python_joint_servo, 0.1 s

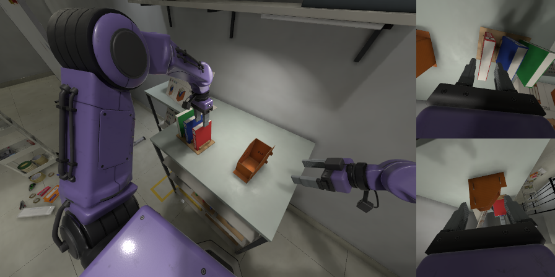R joints 108 61 73 114 -44 -54 -20, 494 -102 971, 17 68 -71, -97 24 1, 80. L joints 152 6 -9 93 17 -69 -4, 527 333 977, 0 -1 -100, 24 97 -1, 43. Torso joints 680. Base. Camera 118 42 1395, 58 36 -73, 53 -85 0
right.servo_j([1.893, 1.073, 1.278, 1.997, -0.765, -0.947, -0.355])
right.gripper.move(0.080)
left.servo_j([2.653, 0.112, -0.149, 1.620, 0.304, -1.203, -0.078])
left.gripper.move(0.043)
torso.move(0.680)
base.move(0.000, 0.000, 0.000)

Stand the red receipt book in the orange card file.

right.servo_j([1.893, 1.074, 1.278, 1.998, -0.766, -0.947, -0.355])
left.servo_j([2.628, 0.115, -0.147, 1.637, 0.286, -1.150, -0.100])
